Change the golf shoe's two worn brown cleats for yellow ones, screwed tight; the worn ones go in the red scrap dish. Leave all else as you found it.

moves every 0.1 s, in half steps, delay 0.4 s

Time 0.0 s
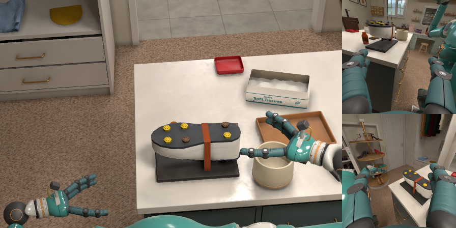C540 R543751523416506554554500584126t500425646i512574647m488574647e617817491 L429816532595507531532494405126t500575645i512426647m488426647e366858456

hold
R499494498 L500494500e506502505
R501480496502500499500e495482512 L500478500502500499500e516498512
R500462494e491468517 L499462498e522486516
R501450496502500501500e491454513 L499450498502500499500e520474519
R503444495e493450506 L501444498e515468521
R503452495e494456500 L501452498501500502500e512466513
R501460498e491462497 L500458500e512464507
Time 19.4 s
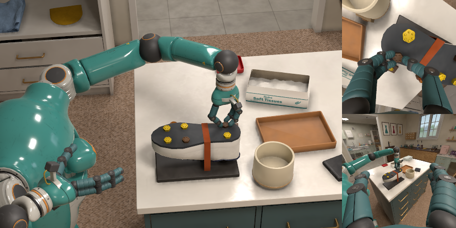C540 R443729481563506577577499436126t500425646i512574647m488574647e403797417 L527802593499600500413499451012t500515645i512484646m488487645e471759640

L506498499500390500500
L506498502500390500500
L506498502500390500500
L505498504500390500500
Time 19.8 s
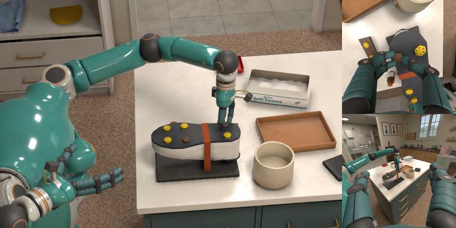C540 R443729481563506577577499436126t500425646i512574647m488574647e403797417 L527802592500600500475500403012t500515645i512484646m488487645e471759639

L505498504501392498500
L503500505501390498500
L503498505500390500500
L501498506500390500500
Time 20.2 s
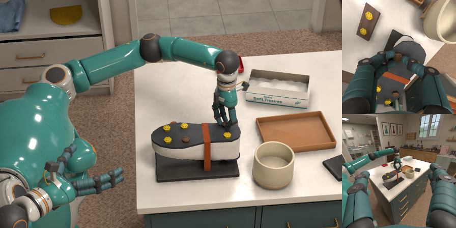C540 R443729481563506577577499436126t500425646i512574647m488574647e403797417 L527802592499600500554500416012t500514644i512484646m488487646e472758639

L501500506500390500500
L501498506500390500500
L498498506499390502500
L498498506499392502500
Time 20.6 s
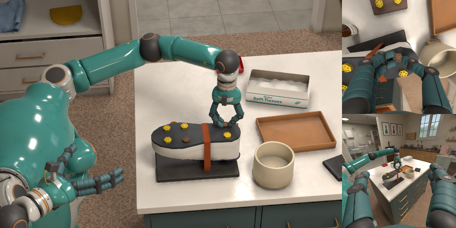C540 R443729481563506577577499436126t500425646i512574647m488574647e403797417 L528802592500600500598500481012t500514644i512484647m488487646e471758639

L496500505502392501500
L496498502502390501500
L496498502500390500500i500516494
L496498502499390502500e498490503
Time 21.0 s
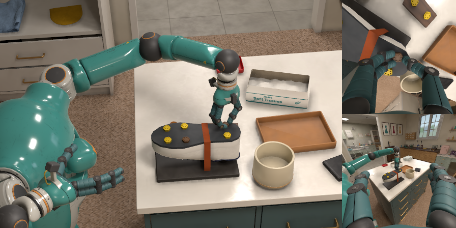C540 R443729481563506577577499436126t500425646i512574647m488574647e403797417 L528802593500600499581500559012t500514644i512484647m488487646e471757640

L494498501499392502500
L496498499500398500500
L497498498500436500500
hold
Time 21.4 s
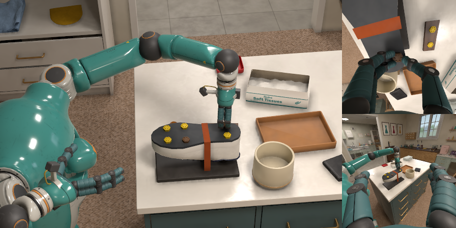C540 R443729481563507577577499436126t500425646i512574647m488574647e403797417 L528802593501600500513500599012t500514644i512484647m488487646e471757640

hold
hold
L498498499500502500500t500491496i500508497m500505498
L498498499500510500500t500499500i500501500m500501500
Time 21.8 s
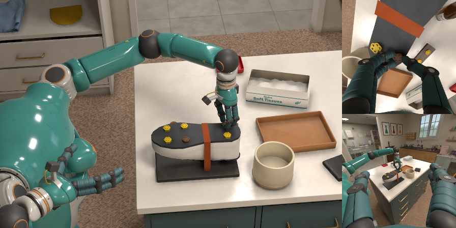C540 R443729481563506577577499436126t500425646i512574647m488574647e403797417 L527801593500600500456500590012t500514644i512484647m488487646e471756640

L498498499500530500500t500502500i500499500m500498500
L498500499500552500500t500503500i500497500m500497500
L500500497500578500500t500503500i500497500m500496500
L501500498500600500500m500497500
L500500500500608500500m500498500
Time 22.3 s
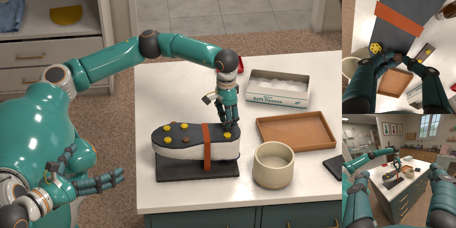C540 R443729481563506577577499436126t500425646i512574647m488574647e403797417 L528801593500600500461500592014t500516645i512483647m488486646e471755640

L502500501500610500500
L503502500500612500500t500502500m500498500
L501500498500610500500
L501500498500610500500t500502500
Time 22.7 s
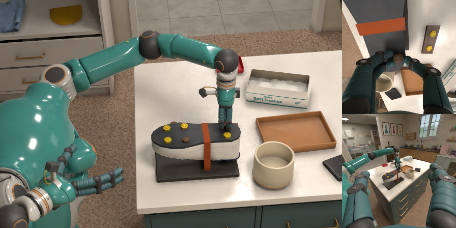C540 R443729481563506577577499436126t500425646i512574647m488574647e403797417 L528801593500600500523500597020t500519645i512480647m488483646e471756640

L501500498500610500500m500499500
L500500497501610498500m500499501
L500500497501610498500
L498500499500610500500
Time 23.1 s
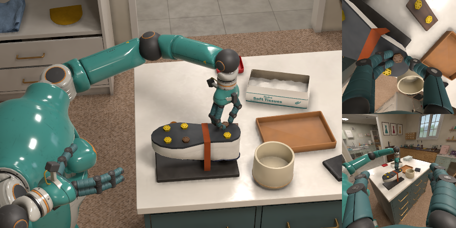C540 R443729481563506577577499436126t500425646i512574647m488574647e403797417 L528801593500600500587500549023t500520645i512479647m488481646e471757640

L498500499500610500500
L500500497500610500500
L500500497500610500500
L498500499500610500500
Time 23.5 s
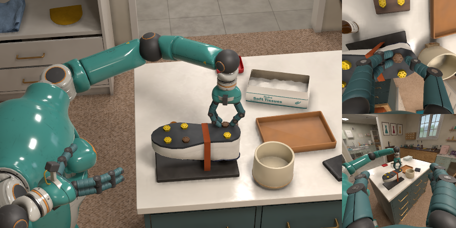C540 R443729481563506577577499436126t500425646i512574647m488574647e403797417 L528801593500600500595500468024t500521645i512479647m488480647e471758639

L497500500500610500500
L499500502500610500500
L499500502500610500500
L499500502500610500500t500501501
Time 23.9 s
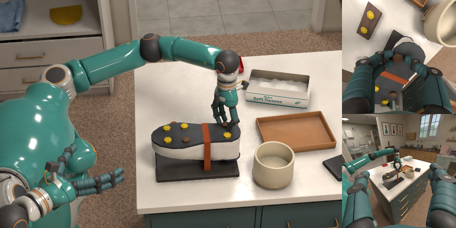C540 R443729481563506577577499436126t500425646i512574647m488574647e403797417 L528801592500600500541500409024t500521645i512479647m488480647e472758639

L499500502500610500500
L499500502500610500500
L499500502500610500500
L499500502500610500500
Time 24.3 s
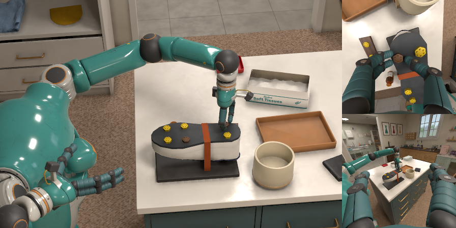C540 R443729481563506577577499436126t500425646i512574647m488574647e403797417 L527801592500600500460500408024t500521645i512479647m488480647e472759639

L499500502500610500500
L499500502500610500500
L502500501500604500500
L502500501500564500500
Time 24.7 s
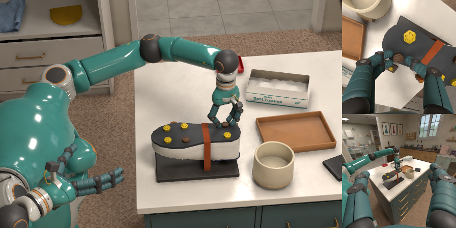C540 R443729481563506577577499436126t500425646i512574647m488574647e403797417 L527801593500600500405500468025t500522646i512479647m488480647e471759640

L500500500500522500500
hold
hold
L500502500500498500500t500494500i500505500m500505500
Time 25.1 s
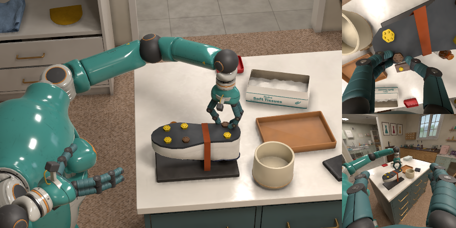C540 R443729481563506577577499436126t500425646i512574647m488574647e403797417 L527801593500600500410500543025t500522646i512479647m488480647e471759640

L500502500500494500500i500506500m500506500
L500500500500490500500t500494500
L498500499500482500500t500494500i500506500m500506500
L498500499500464500500t500496499i500503499m500503499
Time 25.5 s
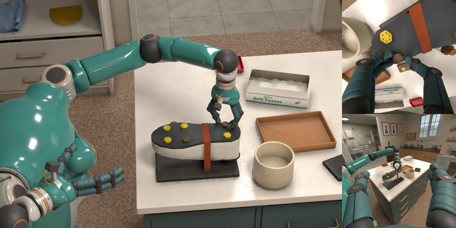C540 R443729481563506577577499436126t500425646i512574647m488574647e403797417 L527801593500600500411500546025t500522646i512479647m488480647e471759640

L500500497499442502500t500493497i500506498m500506498
L500500497499418502500t500489495i500509496m500509496
L500500497500400500500t500488494i500509496m500509496
L501500498501392498500t500487495i500510496m500510496
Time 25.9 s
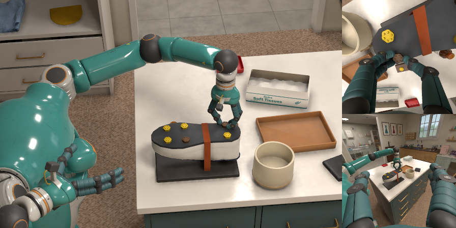C540 R443729481563506577577499436126t500425646i512574647m488574647e403797417 L527801593500600500407500536016t500517647i512484648m488484648e471759640

L501498498500392500500t500488495
L501498498500392500500m500509497
L502498497500392500500
L501498498500392500500e498490499
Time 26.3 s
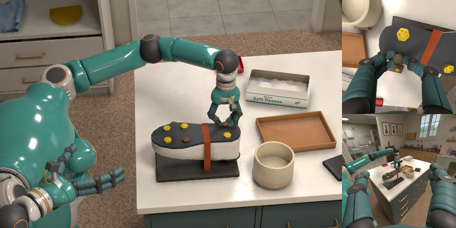C540 R443729481563506577577499436126t500425646i512574647m488574647e403797417 L527802593500600500404500472014t500516646i512485647m488485647e471759640

L503498500500390500500
L503498500500392500500
L503498500500392500500
L503498500500390500500
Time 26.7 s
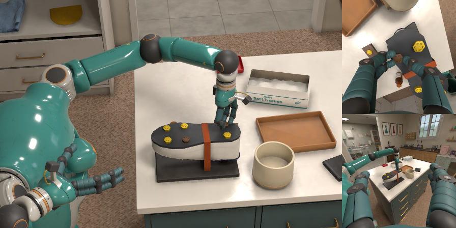C540 R443729481563506577577499436126t500425646i512574647m488574647e403797417 L527802592500600500455500411014t500516646i512485647m488485647e472759639

L502498501500390500500
L503498502500392500500
L503498502500392500500
L502498501500392500500
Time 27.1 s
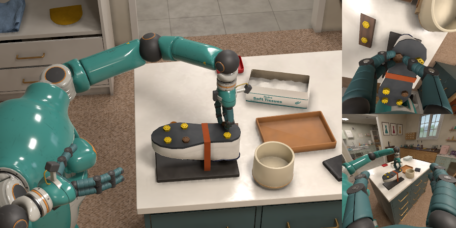C540 R443729481563506577577499436126t500425646i512574647m488574647e403797417 L527802592500600500534500406014t500516646i512485647m488485647e471758639

L500498503500392500500
L500498503500390500500
L500498503502390501500
L500498503502392501500
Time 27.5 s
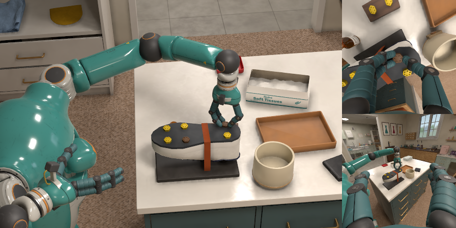C540 R443729481563506577577499436126t500425646i512574647m488574647e403797417 L528801592500600500592500460014t500516646i512485647m488485647e471758639

L499498502500392500500
L499498502500390500500
L499498502500390500500
L499498502500392500500
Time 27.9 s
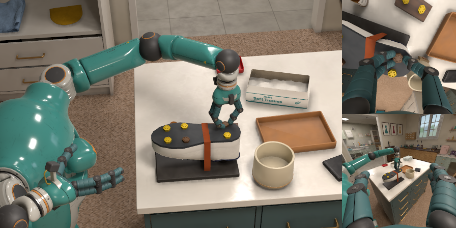C540 R443729481563506577577499436126t500425646i512574647m488574647e403797417 L528801593500600500592500540014t500516646i512485647m488485647e471757639

L497498500500392500500
L497498500500390500500
L497498500500398500500
L498498499500438500500
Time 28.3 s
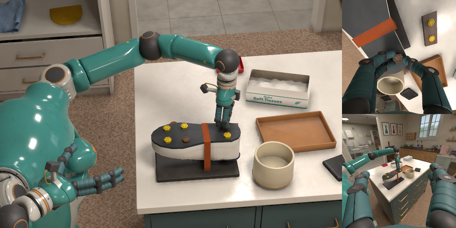C540 R443729481563506577577499436126t500425646i512574647m488574647e403797417 L528801593500600500533500594014t500516646i512485647m488485647e471757640

L500498500500478500500
hold
hold
hold
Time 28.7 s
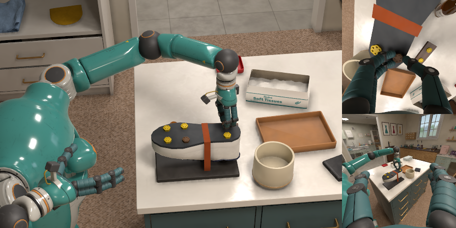C540 R443729481563506577577499436126t500425646i512574647m488574647e403797417 L527801593500600500459500591014t500516646i512485647m488485647e471756640

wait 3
L500496500500502500500t500494498i500505499m500505499
L500498500500510500500t500501500i500501500m500501500
L500498500500530500500t500502500i500499500m500499500
L500498500500552500500t500503500i500497500m500497500
L500500500500580500500t500503499i500496499m500496499
L502502501500602500500t500504499i500496499m500495499
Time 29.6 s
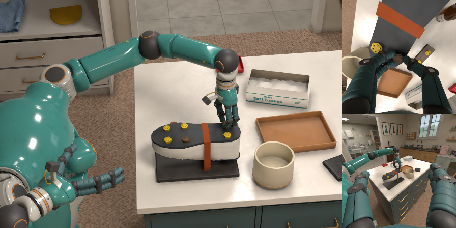C540 R443729481563506577577499436126t500425646i512574647m488574647e403797417 L527801593500600500457500590014t500516646i512485647m488485647e471756640

L503502500500614500500t500503500
L501500498500616500500i500499500m500498500
L501500498500616500500
L501500498500616500500
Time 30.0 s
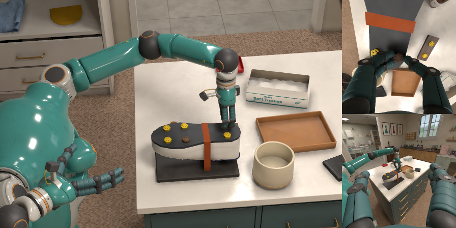C540 R443729481563506577577499436126t500425646i512574647m488574647e403797417 L527801593500600500494500600020t500519646i512482647m488483647e471756640

L501500498501616498500
L500500497501616498500
L500500497500616500500
L500502497500616500500
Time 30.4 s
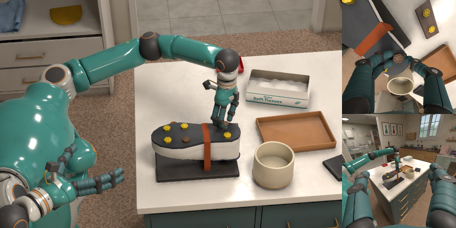C540 R443729481563506577577499436126t500425646i512574647m488574647e403797417 L528801593500600500572500569026t500522646i512479646m488479646e471757640

L498502499500616500500
L498500499500608500500
L500500500500568500500
L500500500500524500500
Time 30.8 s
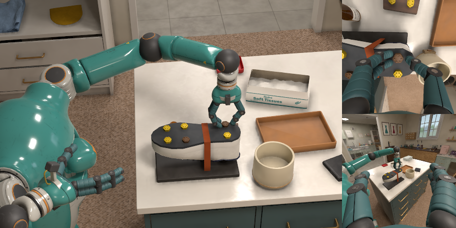C540 R443729481563506577577499436126t500425646i512574647m488574647e403797417 L528801593500600500599500489026t500522646i512479647m488479646e471758639

hold
hold
Lt500494500i500505500m500505500
L500500500500496500500
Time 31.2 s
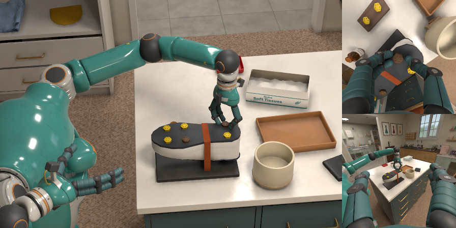C540 R443729481563506577577499436126t500425646i512574647m488574647e403797417 L528801592500600500568500426026t500522646i512479647m488479646e472758639

L500500500500492500500t500494500i500505500
L500500500500488500500t500494500i500505500m500505500
L502500501500474500500t500499500i500500499m500505500
L502500501500452500500t500497498i500502499m500501499
L502500501500428500500t500493497i500505498m500504498
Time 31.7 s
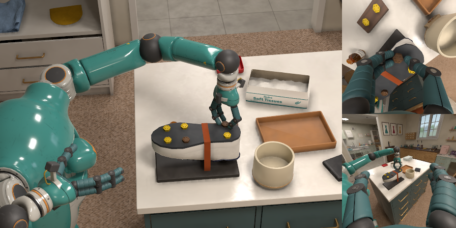C540 R443729481563506577577499436126t500425646i512574647m488574647e403797417 L528801592500600500567500426019t500519646i512482647m488482647e471758639

L502500501500402500500t500490496i500507498m500505497
L500500503500388500500t500491497m500506498
L499498502500386500500
L499498502500384500500t500491497i500507498m500507498e498490503
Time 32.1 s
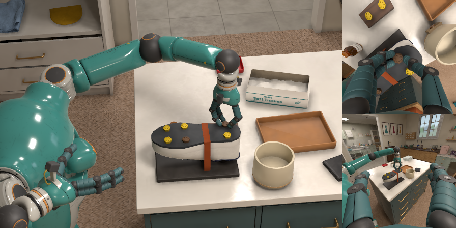C540 R443729481563506577577499436126t500425646i512574647m488574647e403797417 L528801592500600500581500442017t500517646i512483647m488484647e471758639

L499498502500384500500t500489496i500508498m500508498
L499498502500382500500i500508497m500508497
L499498502500382500500
L497498500500384500500
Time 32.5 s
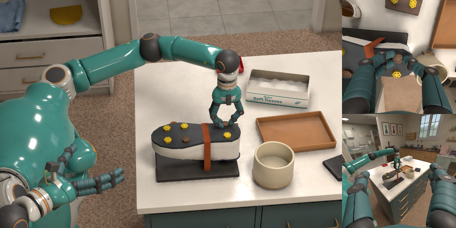C540 R443729481563506577577499436126t500425646i512574647m488574647e403797417 L528801593500600500599500517015t500516646i512484646m488484646e471758639

L498498499500384500500i500508497
L500496500500410500500
L500496500499456502500
L500492500t500491496i500507498m500506498
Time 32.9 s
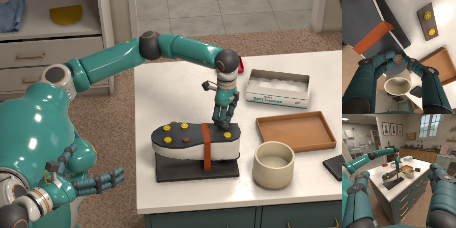C540 R443729481563506577577499436126t500425646i512574647m488574647e403797417 L528801593500600500549500587014t500515646i512484646m488484646e471756640

L500490500t500492497i500506498m500505498
L500492500
hold
hold
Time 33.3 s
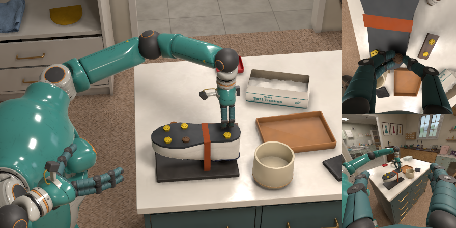C540 R443729481563506577577499436126t500425646i512574647m488574647e403797417 L527801593500600500489500599014t500516646i512484646m488484646e471756640

hold
hold
hold
hold
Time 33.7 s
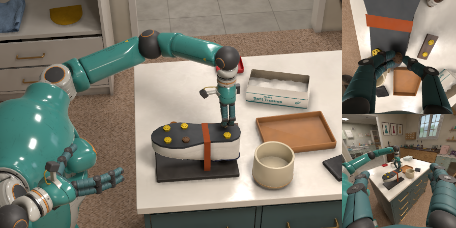C540 R443729481563506577577499436126t500425646i512574647m488574647e403797417 L528799593500600500489500599014t500515646i512484646m488484646e471755639

hold
L500486510504502498500
L502470527507506495500
L505466558511522486500
L507474587519538477500
L507484600524548473500
L507494597528552474500
L506500595533552475500
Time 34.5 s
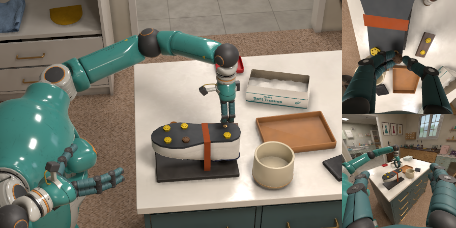C540 R443729481563506577577499436126t500425646i512574647m488574647e403797417 L528796596502600502491498600014t500515646i512484646m488484646e470753640

L508500593536554475500
L507504597542558480500
L507506603547560486500
L509510607552562496500
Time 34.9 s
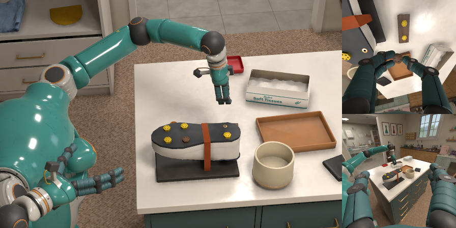C540 R443729481563506577577499437126t500425646i512574647m488574647e403797417 L530792616523596515522480595014t500515646i512484646m488484646e461751655

L511510608557562505500
L511510608556560519500t500491497i500507498m500507498e460490524
L512510610553558532500t500490496i500508497m500508497
L512512610550556537500i500509497
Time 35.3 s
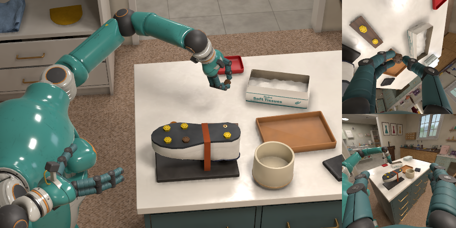C540 R443729481563506577577499437126t500425646i512574647m488574647e403797417 L532792638547584527553448567014t500515646i512484646m488484646e448751669

L511518611546556539500
L511518608541556538500
L511520608538554536500
L512524607535552530500
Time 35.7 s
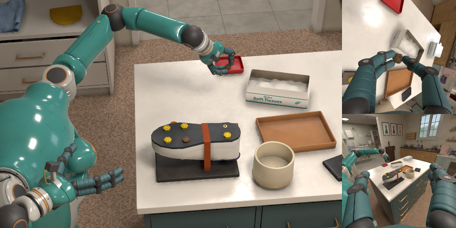C540 R443729481563506577577499436126t500425646i512574647m488574647e403797417 L535794662552577537580441512014t500515646i512484646m488484646e439750675

L512530604531550525500
L510540600532546521500
L509548591532538515500
L506554569523524506500
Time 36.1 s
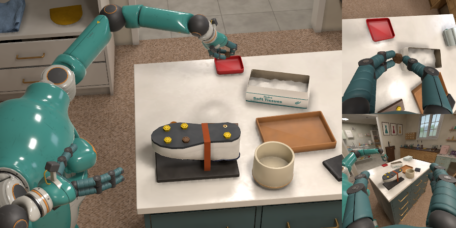C540 R443729481563506577577499436126t500425646i512574647m488574647e403797417 L538799686546578541587469461014t500515645i512484646m488484646e437751677

L504554547516512500500
L501540524508506499500t500491497i500507498m500507498
L501526508504502498500t500493497i500506498m500506498
L500512500
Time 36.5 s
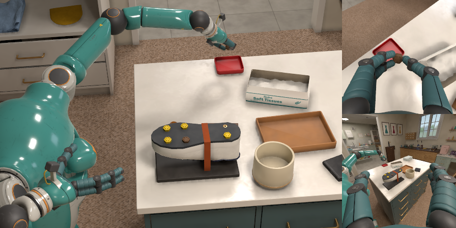C540 R443729481563506577577499436126t500425646i512574647m488574647e403797417 L540807708548576544571495430014t500515645i512484646m488484646e438755677

L500506497
hold
hold
L505510509504502495500
